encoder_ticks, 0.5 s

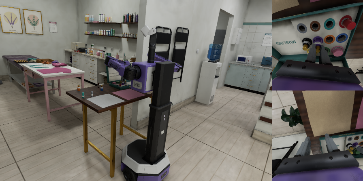R joints 139 98 64 134 -22 -142 96, 330 -359 182, 0 0 -100, 0 100 0, 50. L joints 103 2 74 81 -65 -82 83, 515 -103 76, 25 -9 -97, 34 94 0, 17. Torso joints 692. Base. Camera -880 1212 579, 63 -71 -31, -73 -68 7
3624,3160,2780,3575,1793,427,3136,50,3215,2069,2895,2969,1312,1114,2994,17,692,0,0,2048

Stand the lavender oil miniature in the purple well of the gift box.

3624,3160,2780,3575,1793,427,3136,50,3204,2064,2881,2967,1296,1133,2991,12,692,0,0,2048
